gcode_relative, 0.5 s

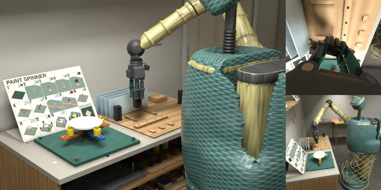R 663 -45 152, -1 0 -100, -99 14 1, 32. Base. Camera -879 1062 731, 77 -57 -29, -60 -80 -1

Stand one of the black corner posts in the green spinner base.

G91 G1 X14.1 Y137.1 Z16.9 A0.1 B0.1 C3.6 S21.8
